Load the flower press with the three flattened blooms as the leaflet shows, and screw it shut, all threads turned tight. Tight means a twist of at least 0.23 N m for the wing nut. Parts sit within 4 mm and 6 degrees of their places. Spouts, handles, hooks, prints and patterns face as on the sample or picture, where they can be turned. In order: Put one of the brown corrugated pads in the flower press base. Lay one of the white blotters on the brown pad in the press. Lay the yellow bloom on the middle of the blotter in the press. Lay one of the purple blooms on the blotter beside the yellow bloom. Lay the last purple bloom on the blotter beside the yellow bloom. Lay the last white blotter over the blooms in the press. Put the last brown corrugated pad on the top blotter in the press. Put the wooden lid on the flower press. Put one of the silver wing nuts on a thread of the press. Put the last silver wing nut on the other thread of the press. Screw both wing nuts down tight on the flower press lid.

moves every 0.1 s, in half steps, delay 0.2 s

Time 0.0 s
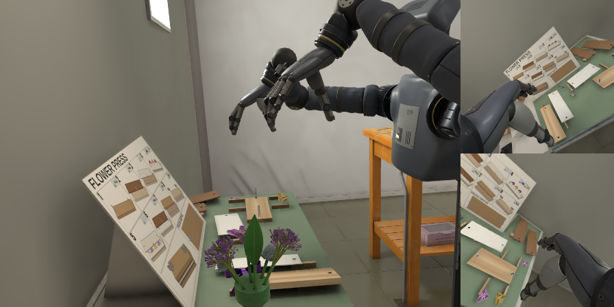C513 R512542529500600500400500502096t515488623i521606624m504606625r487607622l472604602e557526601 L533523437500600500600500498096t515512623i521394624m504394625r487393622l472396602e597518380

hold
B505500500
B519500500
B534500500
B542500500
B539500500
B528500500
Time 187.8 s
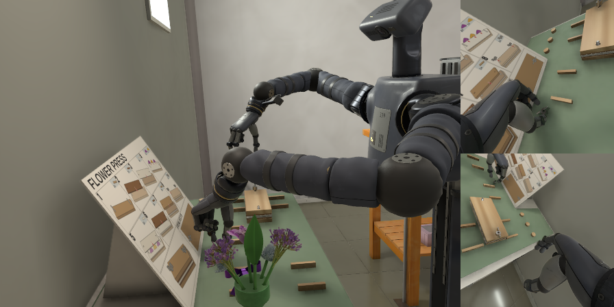C513 R506567567499600500417500444069t515505624i524589626m506589626r490541566l479539559e581513638 L485593452500600499569499428013t515473625i516433625m506456575r490460566l478461559e563545385

L500518500e500500500
L500512500
L500504500
hold
Lt500494500i500503500
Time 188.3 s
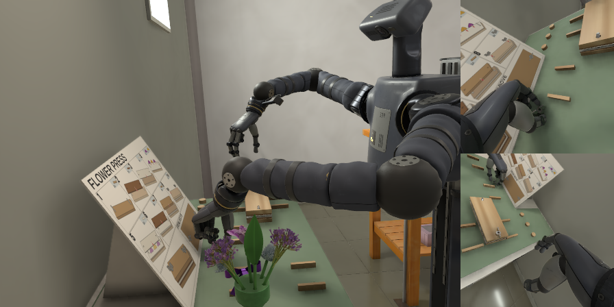C513 R506567567499600500417500444069t515505624i524589626m506589626r490541566l479539559e581513638 L485598452500600500570500428013t515473625i516434625m506456575r490460566l478461559e563546385

Li500504500
Lt500494500
Lt500494500i500505500
Lt500494500i500506500
Lt500493499i500505500
Lt500492499i501506500
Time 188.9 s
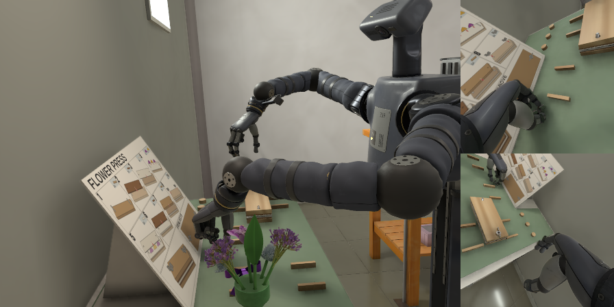C513 R506567567499600500417500444069t515505624i524589626m506589626r490541566l479539559e581513638 L485598452500600500570500428006t515468625i516437626m506456575r490460566l478461559e563546385

Lt500494498i500504499m500500499
Lt500491497i501507497m500500497r500499498l501500498
Lr500500497
Li501506498m500500497l501500497
Lm500500497r500500497
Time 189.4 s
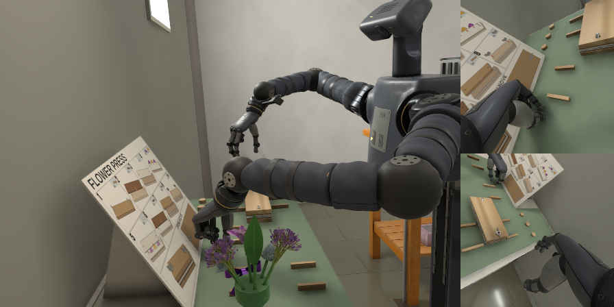C513 R506567567499600500417500444069t515505624i524589626m506589626r490541566l479539559e581513638 L485598452500600500570500428003t515466625i516441626m506456573r490460565l479461559e563546385

Lm500500497r500500497l500500498
hold
Lt501492498m500500497r500499498l500499498
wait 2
L500498500
L500492500
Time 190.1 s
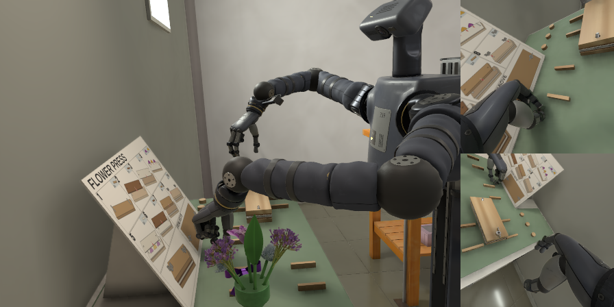C513 R506567567499600500417500444069t515505624i524589626m506589626r490541566l479539559e581513638 L485598452500600500570500428003t515466625i516441625m506456568r490459560l479460554e563546385

L498478501t501493498i501505498m500500499r500499499
L500466500t500494499
L500458500m500501500r500499500
L500454500r500500501
L501462502i500505499
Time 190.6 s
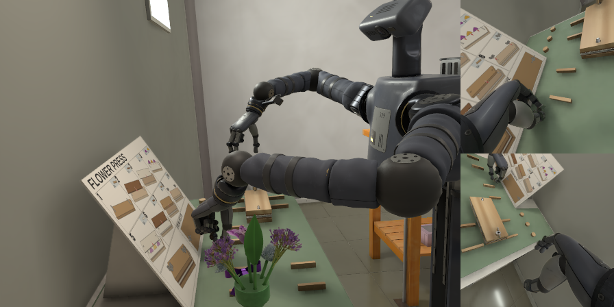C513 R506567567499600500417500444069t515505624i524589626m506589626r490541566l479539559e581513638 L485594452500600500570500428003t515465625i516440625m506455567r490458559l479460554e563545385

L500474500
L500488500
L500496500
hold
hold
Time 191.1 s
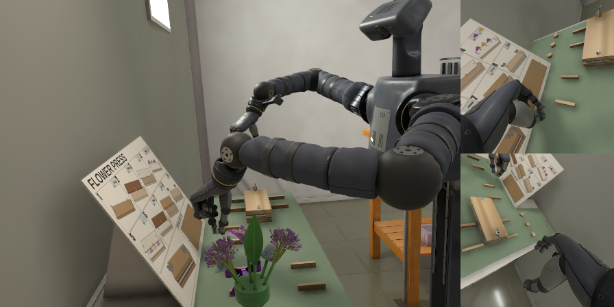C513 R506567567499600500417500444069t515505624i524589626m506589626r490541566l479539559e581513638 L485585452500600499570500428002t515465625i515439626m506456567r490458560l479460554e563542384

hold
L503496505500498500500
L509494513500494500500
L517490529500486500500
L527488544500478500500
L538488564500468500500
L547490577500462500500e471490522
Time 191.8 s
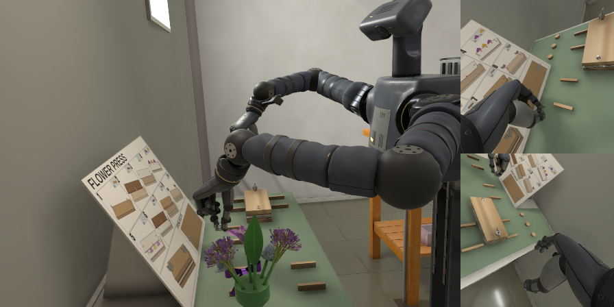C513 R506567567499600500417500444069t515505624i524589626m506589626r490541566l479539559e581513638 L487584456500600500573500432002t515465625i515439626m506456567r490458560l479460554e562542385

L551490584500460500500e459490532
L551488584500458500500
L550490585500456500500t501494498i501507498m500500501
L548492583501458502500
L543496572501464502500t501493498i501508498m500499500r500500499
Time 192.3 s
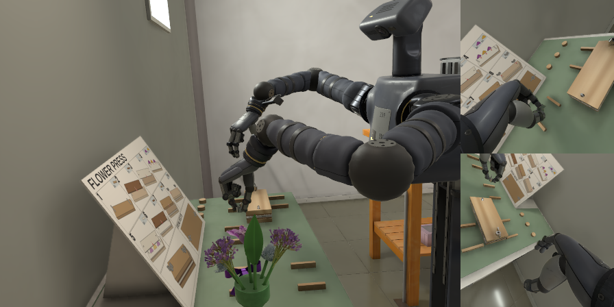C513 R506567567499600500417500444069t515505624i524589626m506589626r490541566l479539559e581513638 L500581476500600499592500461002t515465625i515439626m506456567r490458560l479460554e554540392

L536498558502470499500m500499499
L524502539501480497500i501507498e466494549
L514506522499488498500e480494531
L506504508500494500500t500494498i501506498e492500513
L501504502t500495498i501505498e499504506
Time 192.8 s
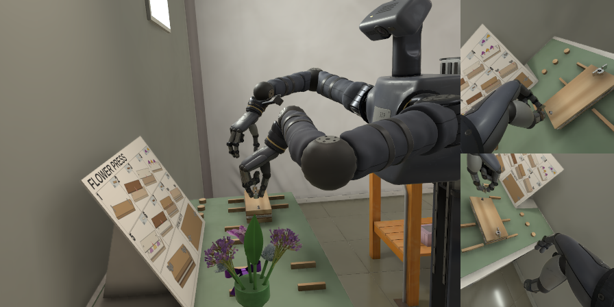C513 R506567567499600500417500444069t515505624i524589626m506589626r490541566l479539559e581513638 L510580493499600500600501491002t516465625i515440626m506456567r490459560l479460554e539540410

hold
Lm500501501r500500501
Ll500500501
hold
hold
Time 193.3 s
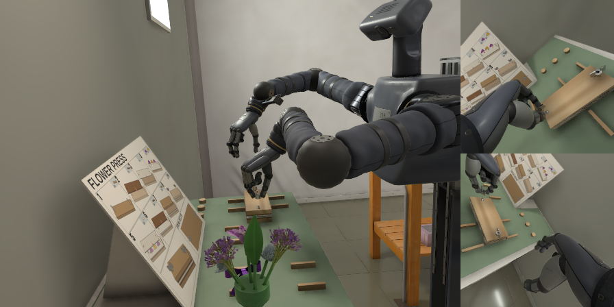C513 R506567567499600500417500444069t515505624i524589626m506589626r490541566l479539559e581513638 L511581494499600500600501493003t516466625i516440625m506456567r490459560l479460554e538541412

L500504500
L500510500
L501516502498500501500
L501518502
L501516502499500503500
L500514500
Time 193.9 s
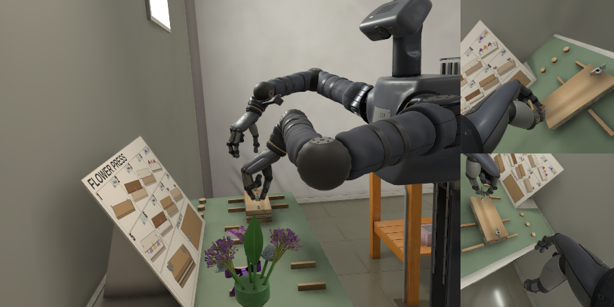C513 R506567567499600500417500444069t515505624i524589626m506589626r490541566l479539559e581513638 L511583495499600499600501493002t516466624i516440625m506456568r490459561l478460555e538542412

L500512500
L500510500
L500508500
L500506500
hold
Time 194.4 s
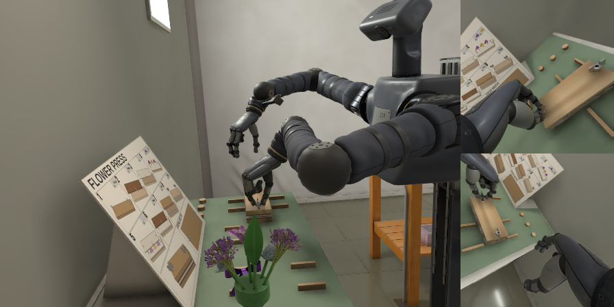C513 R506567567499600500417500444069t515505624i524589626m506589626r490541566l479539559e581513638 L511587495498600499600502493002t516466624i516440625m506456568r490459561l478460555e538544412

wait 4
Ri500501500m500499500
Rt500496500i498505500m499487497
Rt500490500i495511500m499466481
Rt500486499i493515498m499459463
Rt500487499i493512498m500468458
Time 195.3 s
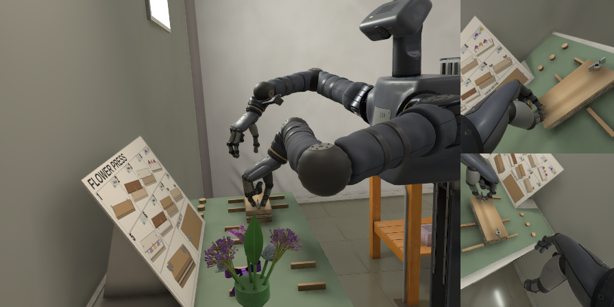C513 R506567567499600500417500444069t515504624i523590626m506586625r490541566l479539559e581513638 L511587495498600499600502493002t516466624i516440625m506456568r490459561l478460555e538544412

Ri498506499m500488470
Ri498502499m501496487
Rm501499494
Rm501499496
Rm500500496
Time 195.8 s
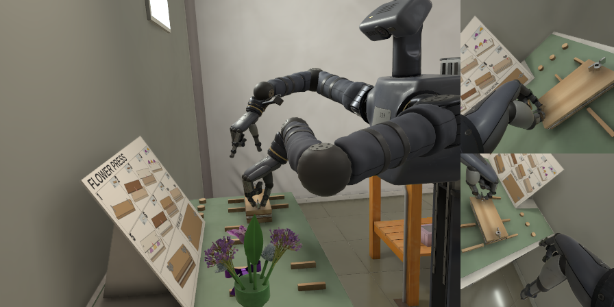C513 R506567567499600500417500444071t515488623i516605624m505544579r490541566l479539559e581513638 L511587495498600499600502493002t516466624i516440625m506456568r490459561l478460555e538544412

hold
hold
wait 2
R501502497500492500500t500510501i500496500 Lt500496499i501504499
R502502492500484500500t500517501i500489500 Lt500499500i500501500
R502504484500470500500i500490500 Lt500501500i500499500
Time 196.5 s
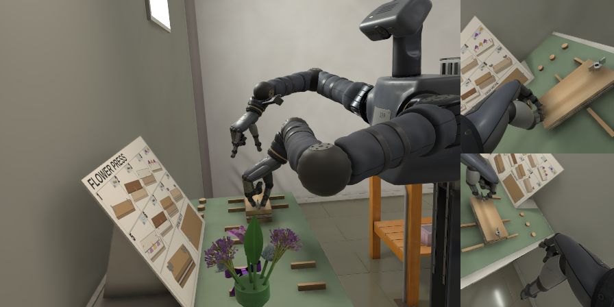C513 R506567567499600500417500444069t515488623i515601625m506543574r490541566l479539559e581513638 L511587495498600499600502493002t516466624i516440625m506456568r490459561l478460555e538544412

R501508480500456500500t500513500 Lt500502500i499498500
R502510477500448500500t500514500i500492499 L500498500
R503510476500444500500t500515500i500489500 L500494500i500499500
R505510475500444500500t500513500i500488500 L500482500500498500500
R505510475500444500500t500510500i500488500e463506481 L500474500500496500500t500501500m500500502r500500502l500500501
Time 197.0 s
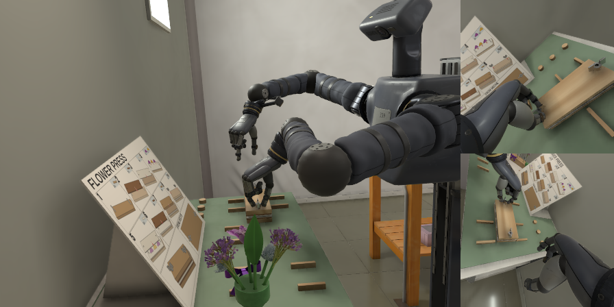C513 R506568563499600500439500421042t515509624i515589625m506543574r490541566l479539559e577515637 L511587495498600499600502493005t515468625i515438625m506456568r490459561l478460555e538544412

R503508476500444500500t500508500i500488500e461504478 L500476500501490497500r500501503l500501502
R503508476500442500500t500508500i500488500e456508474 L499480498501484497500m500499503r500502503l501501503
R503510476500442500500e454510471 L499488498501482497500m500500502r500501503l501501503
R503512476500444500500t501510498i501488497m500500499r500500499l500500499e453508466 L499496498502484499500m500500502
R505510475500444500500t500501500i500496500m500500501r500499500l501500500 Lm500500502r500500502l500500502
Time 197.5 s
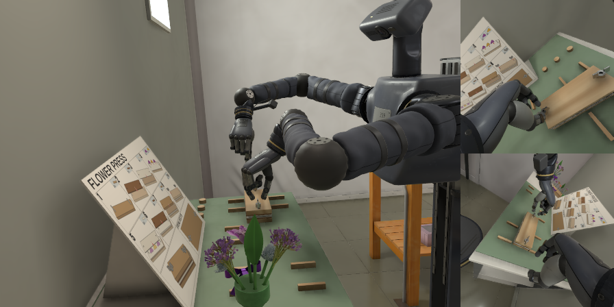C513 R507571556500600500489500401016t515525624i515570626m506543574r490541566l479539559e567518631 L511582495499600499600501501006t515469625i516438625m506456570r490460563l478461557e537542414

R504508473500444500500t501505498i501493498m501500500 L502500499500498500500m500500502
R502510474500444500500t502518493i503481493m500500498r500500498l500500498 Lm500500502
R503510476500444500500t500501500i500498500m500501500r500500501l500500501e453504452 Lm500500502
R503510476500444500500t501511497i502490497m500500498r500501499l500500499e457500450
R503510476502446499500t499491504i498511504m500500502r500500502l500500501
